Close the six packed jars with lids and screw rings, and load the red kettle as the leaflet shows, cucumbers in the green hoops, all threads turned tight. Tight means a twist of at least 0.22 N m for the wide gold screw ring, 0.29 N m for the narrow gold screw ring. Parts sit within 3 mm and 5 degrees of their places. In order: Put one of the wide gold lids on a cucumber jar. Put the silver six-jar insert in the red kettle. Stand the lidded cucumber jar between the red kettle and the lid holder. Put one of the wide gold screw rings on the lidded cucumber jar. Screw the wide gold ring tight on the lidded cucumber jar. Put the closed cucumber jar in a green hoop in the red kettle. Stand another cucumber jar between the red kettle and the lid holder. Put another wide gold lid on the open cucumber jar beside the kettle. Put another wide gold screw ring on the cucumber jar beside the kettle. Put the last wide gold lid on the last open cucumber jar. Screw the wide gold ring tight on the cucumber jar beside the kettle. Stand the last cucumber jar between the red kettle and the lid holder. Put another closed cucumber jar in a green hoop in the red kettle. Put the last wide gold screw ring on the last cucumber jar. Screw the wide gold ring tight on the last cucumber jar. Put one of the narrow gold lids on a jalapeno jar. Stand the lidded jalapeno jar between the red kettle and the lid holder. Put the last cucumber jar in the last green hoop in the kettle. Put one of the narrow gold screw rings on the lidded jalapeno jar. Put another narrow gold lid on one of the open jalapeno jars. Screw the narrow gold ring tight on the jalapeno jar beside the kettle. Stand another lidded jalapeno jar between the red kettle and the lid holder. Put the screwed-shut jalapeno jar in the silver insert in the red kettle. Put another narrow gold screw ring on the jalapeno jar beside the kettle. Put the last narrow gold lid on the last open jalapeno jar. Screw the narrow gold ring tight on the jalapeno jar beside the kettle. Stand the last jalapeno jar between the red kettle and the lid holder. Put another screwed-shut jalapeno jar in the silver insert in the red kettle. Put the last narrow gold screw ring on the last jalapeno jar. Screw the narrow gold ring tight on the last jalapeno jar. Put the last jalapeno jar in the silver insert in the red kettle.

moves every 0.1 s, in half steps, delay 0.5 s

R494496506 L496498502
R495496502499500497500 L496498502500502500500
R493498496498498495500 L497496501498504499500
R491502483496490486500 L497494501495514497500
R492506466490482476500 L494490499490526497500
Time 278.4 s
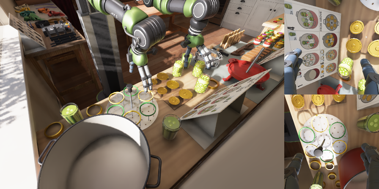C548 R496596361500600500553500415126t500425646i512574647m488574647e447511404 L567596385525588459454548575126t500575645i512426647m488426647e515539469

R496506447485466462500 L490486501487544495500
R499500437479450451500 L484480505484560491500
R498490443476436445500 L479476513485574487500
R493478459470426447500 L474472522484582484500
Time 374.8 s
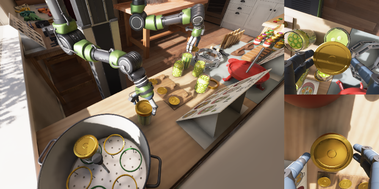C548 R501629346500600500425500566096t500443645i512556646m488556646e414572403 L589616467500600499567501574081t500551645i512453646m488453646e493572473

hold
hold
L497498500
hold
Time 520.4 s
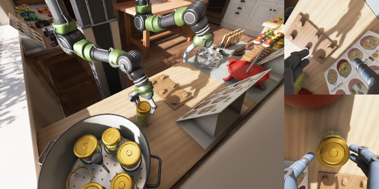C548 R501628345500600500425500567078t500452646i512547646m488547646e414572403 L572601402500600500595500469100t500559645i512442647m488442647e502572469

R496510502502556501500t500530492i500475495m500475495
R494510501502590501500
R494510501500616500500t500531492i500473495m500473495
R493510503499626502500
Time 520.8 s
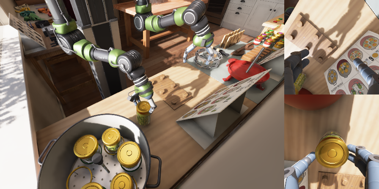C548 R501628345500600500426500567068t500457646i512543647m488542647e414572403 L572601402500600500595500469100t500559645i512442647m488442647e502572469

R493510503499628502500
R493508503499628502500
R493508503499628502500
R493508503500626503500
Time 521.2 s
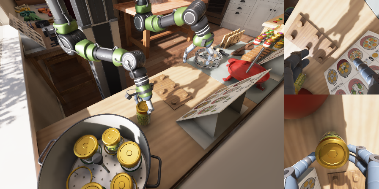C548 R501628345500600501446499584064t500460645i512542646m488541646e416572402 L572601402500600500595500469100t500559645i512442647m488442647e502572469

R494504501500608503500
R496500502500584503500
R496500502500552503500
hold
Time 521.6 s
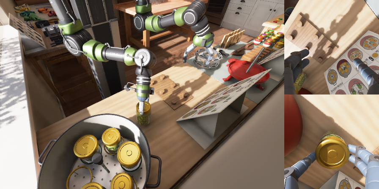C548 R500629345501600500526499596064t500460645i512541646m488541646e424571398 L572601402500600500595500469100t500559645i512442647m488442647e502572469

hold
hold
hold
R499498502t500524495i500480497m500480497
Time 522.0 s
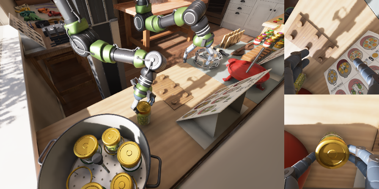C548 R500629345500600500576500564064t500460645i512542646m488541646e434569394 L572601402500600500595500469100t500559645i512442647m488442647e502572469

R499496502500498500500t500508499i500493500m500493500
R500496500500490500500t500499500i500501500m500501500
R500496500500476500500t500498500i500502500m500502500
R500498500500444500500t500497500i500503500m500503500
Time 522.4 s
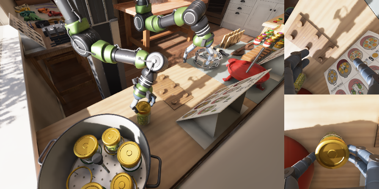C548 R500629345500600500581500559064t500460645i512542646m488541646e436569393 L572601402500600500595500469100t500559645i512442647m488442647e502572469

R502498501498412499500t500497500i500504500m500504500
R499500502498390499500t500495500i500504500m500505500
R500498500498384499500t500496501i500502500m500503500
R500498500498382499500t500498501m500501500
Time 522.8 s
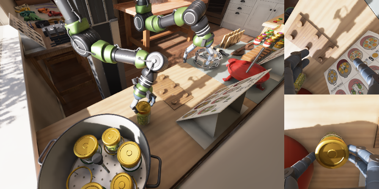C548 R500629345500600500579500562068t500458645i512543646m488542647e436569393 L572601402500600500595500469100t500559645i512442647m488442647e502572469

R500498500498382499500
R500500500498380499500
R500500500500382497500
R500498500500392497500
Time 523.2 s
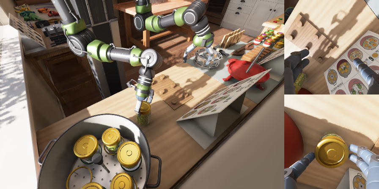C548 R500628345500600501546500589075t500454645i512546646m488546647e430570396 L572601402500600500595500469100t500559645i512442647m488442647e502572469

R500498500500408497500
R500498500500440497500
R500498500500470497500
hold
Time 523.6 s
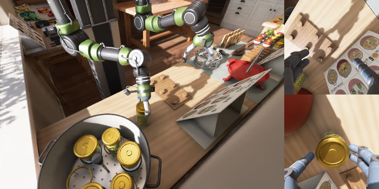C548 R501628345499600500468499595078t500452646i512547646m488547647e420572400 L572601402500600500595500469100t500559645i512442647m488442647e502572469

hold
Ri500499500
R499500502500500500500
hold
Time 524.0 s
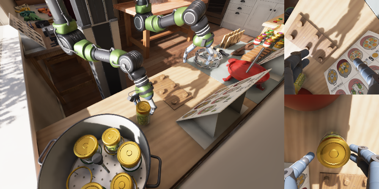C548 R501628345500600500427500568078t500452646i512547646m488547647e415572402 L572601402500600500595500469100t500559645i512442647m488442647e502572469

R499498502t500508500i500491500m500492500
Rt500512500i500488500m500488500
Rt500512500i500501500m500501500
R499498502t500503499i500497500m500497500
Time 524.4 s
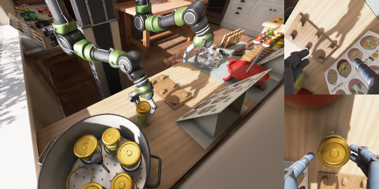C548 R501628345500600500425500567078t500452646i512547646m488547647e414572403 L572601402500600500595500469100t500559645i512442647m488442647e502572469

R497500500500504500500t500514498i500486499m500487499
R496506502500512500500t500523494i500473496m500474496
R496508502500536500500t500527493i500473496m500473496
R493510503500572500500t500530492i500471495m500472495
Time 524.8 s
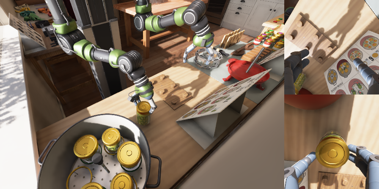C548 R501628345500600500425500567068t500458646i512543647m488543647e414572403 L572601402500600500595500469100t500559645i512442647m488442647e502572469

R492512501502604501500
R493512500499622502500t500531492
R492510501499628502500i500473495m500474495
R492510501499630502500
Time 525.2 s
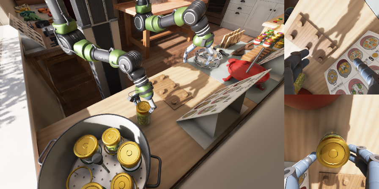C548 R501629345500600500428500570065t500461645i512543647m488542647e414572403 L572601402500600500595500469100t500559645i512442647m488442647e502572469

R492510501500630503500
R492510504500628503500
R492508504500616503500
R495504504500596503500
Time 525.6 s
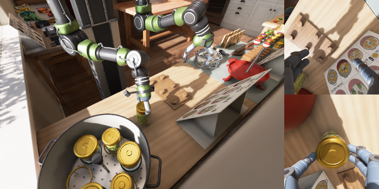C548 R501629345501600500479500598064t500460645i512542646m488541647e418572401 L572601402500600500595500469100t500559645i512442647m488442647e502572469

R495502504502568501500
R495502504502538501500
hold
hold
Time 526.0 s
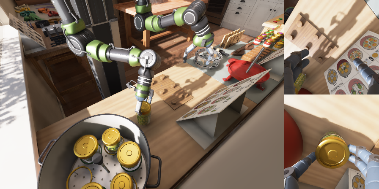C548 R500629345501600500552500585064t500460645i512542646m488541646e429571396 L572601402500600500595500469100t500559645i512442647m488442647e502572469

hold
R498500503t500524495i500480497m500480497
R499498502502498501500t500508499i500493500m500493500
R499498502502490501500t500499500i500501500m500501500
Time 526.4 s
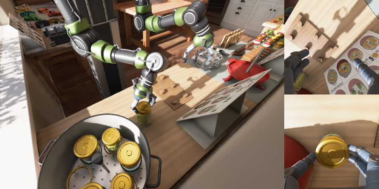C548 R500629345501600499580500560064t500460645i512542646m488541646e435569393 L572601402500600500595500469100t500559645i512442647m488442647e502572469

R500498500500476500500t500498500i500502500m500502500
R499498502500444500500t500497500i500503500m500503500
R499498502500412500500t500497500i500504500m500504500
R499500502500392500500t500494500i500504500
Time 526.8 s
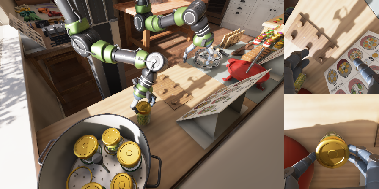C548 R500629345500600500581500559065t500460645i512542646m488541647e436569393 L572601402500600500595500469100t500559645i512442647m488442647e502572469

R500498500498384499500t500496501i500502500
R500498500500382497500i500499500m500501500
R500498500500380497500i500499500
R500500500500380497500
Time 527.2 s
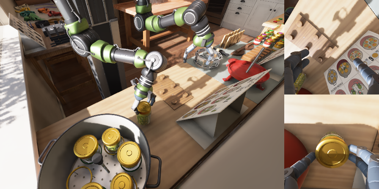C548 R500629345500600500567500574071t500456645i512545647m488544647e435569394 L572601402500600500595500469100t500559645i512442647m488442647e502572469

R502500501498382499500
R500498500500392497500
R500498500498408496500
R500498500498440496500
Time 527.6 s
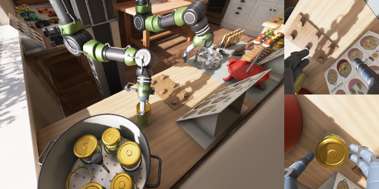C548 R501629345499600501504499600078t500452646i512547647m488547647e425571398 L572601402500600500595500469100t500559645i512442647m488442647e502572469

R500498500
hold
R498498499500498500500
hold
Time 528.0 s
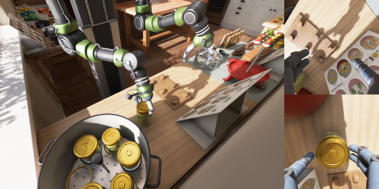C548 R501629345499600501440499580078t500452646i512547647m488547647e416572402 L572601402500600500595500469100t500559645i512442647m488442647e502572469

hold
R499498502t500504500m500496500
Rt500511500m500488500
Rt500511500m500499500
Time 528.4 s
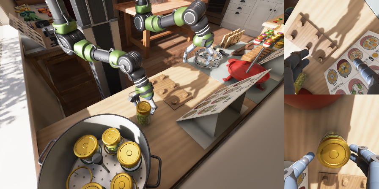C548 R501629345500600500426500567078t500452646i512547647m488547647e415572403 L572601402500600500595500469100t500559645i512442647m488442647e502572469

Rt500502500
R496506502500508500500t500504499i500492500m500494499
R495514504500520500500t500516497i500483499m500481498
R492520504500554500500t500528492i500475497m500474496
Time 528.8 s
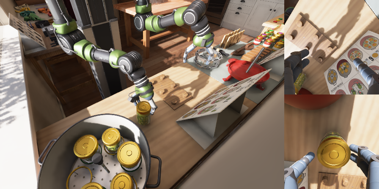C548 R501629345500600500425500567076t500454646i512547647m488546647e415572402 L572601402500600500595500469100t500559645i512442647m488442647e502572469

R491524506500586500500m500476497
R489524505502614501500t500531491i500473496m500473496
R490522503502628501500m500473496
R490522503499634502500
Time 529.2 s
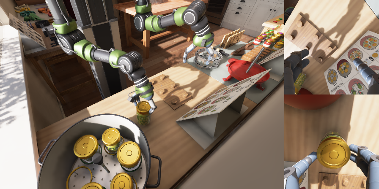C548 R501629345500600500426500567069t500460646i512546647m488546647e415572403 L572601402500600500595500469100t500559645i512442647m488442647e502572469

R491522506499634502500
R491522506499624502500
R491520506500608503500
R492520504502588504500
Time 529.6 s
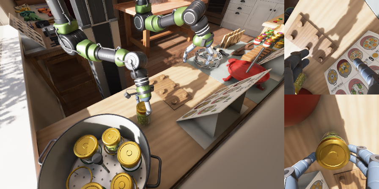C548 R500630345501600501469500595064t500461644i512543646m488542646e417572401 L572601402500600500595500469100t500559645i512442647m488442647e502572469

R492520504502570504500
R492520504502554504500
R492520504500540503500
R493520503500526503500
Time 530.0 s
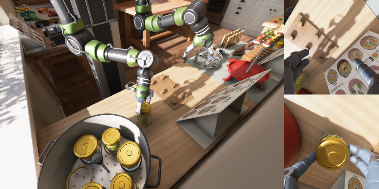C548 R500630345502600500544499590064t500461644i512543646m488542646e427571397 L572601402500600500595500469100t500559645i512442647m488442647e502572469

hold
R493520503500508503500
hold
hold
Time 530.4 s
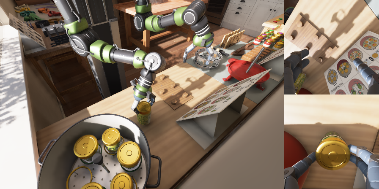C548 R500630345501600500575499566064t500461644i512543646m488542646e434569394 L572601402500600500595500469100t500559645i512442647m488442647e502572469

R493502503
R492484501500500503500
R493456503500486503500
R494426501500466500500
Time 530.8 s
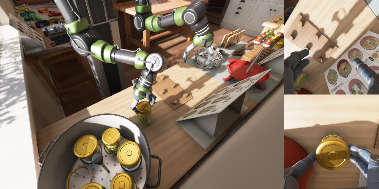C548 R500630345501600499580499561064t500461644i512543646m488542646e436569393 L572601402500600500595500469100t500559645i512442647m488442647e502572469

R498386503500446500500
R494356501500436500500
R490340493500436500500
R481340482500442500500
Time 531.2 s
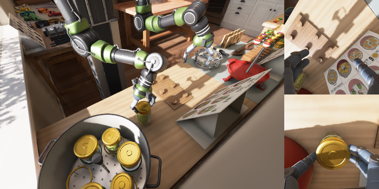C548 R499629345500600500580500560064t500461644i512543646m488542646e435569393 L573601402500600500595500469100t500559645i512442647m488442647e502572469

R470354463500452500500
R457372450499464502500
R439390431499478502500
R425404416
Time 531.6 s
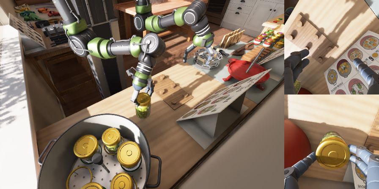C548 R499610345500600500557500582064t500461644i512543646m488542646e432570395 L572601402500600500595500469100t500559645i512442647m488442647e502572470

R411422401500502500500
R405440392500514500500
R398458385499526502500
R397470379497530500500
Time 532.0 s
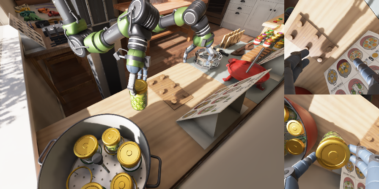C548 R494586339500600500533500595064t500461644i512543646m488542646e432570393 L572601402500600500595500469100t500559645i512442647m488442647e502572469

R396478378497520500500
R396482378497502500500
R397492383499488502500
R399504387499480502500
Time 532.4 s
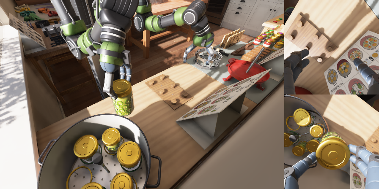C548 R479574321500600501534499594064t500461644i512543646m488542646e433568386 L572601402500600500595500469100t500559645i512442647m488442647e502572469

R407522396498478499500
R419542404498478499500
R433564419498480499500
R444584435497480500500
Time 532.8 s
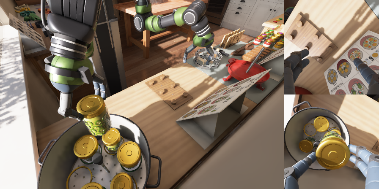C548 R461571300500600501543499590064t500461644i512543646m488542646e432566376 L572601401500600500595500469100t500559645i512442647m488442647e502572470

R460606454497482500500
R472622470497482500500
R486638485498486499500
R495646496498488499500
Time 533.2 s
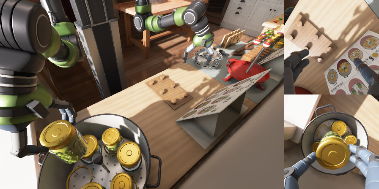C548 R445576282500600501531499595064t500461644i512543646m488542646e427564368 L572601402500600500595500469100t500559645i512442647m488442647e502572470

R500642503
R502624504
R504594505
R504564505
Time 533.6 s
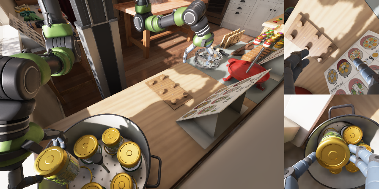C548 R438595273499600501520500598064t500461644i512543646m488542646e422565369 L572601401500600500595500469100t500559645i512442647m488442647e502572470

R504534505
hold
hold
hold
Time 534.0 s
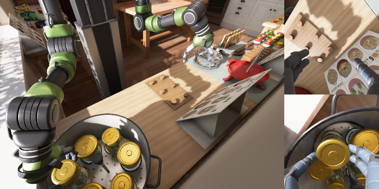C548 R437617272500600501516499599064t500461644i512543647m488542646e420567373 L572601401500600500595500469100t500559645i512442647m488442647e502572470

hold
hold
hold
hold
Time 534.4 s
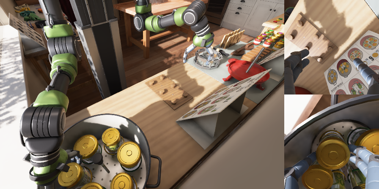C548 R438626272500600500516500599064t500461644i512543647m488542646e420567374 L572601401500600500595500469100t500559645i512442647m488442647e502572470

R501492506
hold
hold
hold
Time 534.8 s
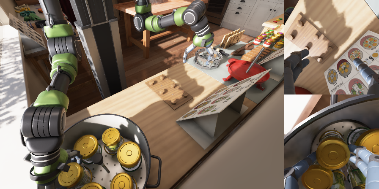C548 R438626272500600500516500599064t500461644i512543647m488542646e420567374 L572601401500600500595500469100t500559645i512442647m488442647e502572470

R500502500
R500508500
R500510500
R500506500
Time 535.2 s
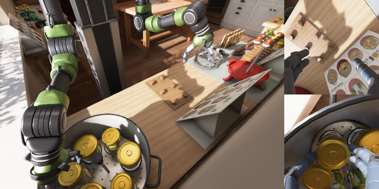C548 R438626272500600500516500599064t500461644i512543647m488542646e420567374 L572601401500600500595500469100t500559645i512442647m488442647e502572470

hold
hold
hold
hold
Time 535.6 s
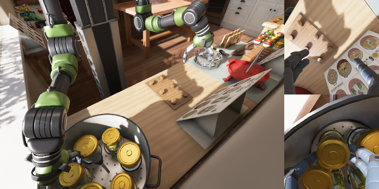C548 R438627272500600500516500599064t500461644i512543647m488542646e420567374 L572601401500600500595500469100t500559645i512442647m488442647e502572470

R500502503t500523495i500480497m500479497
R499498504t500508499i500493500m500493500
R499488504t500499500i500501500m500501500
R499474504t500498500i500502500m500502500
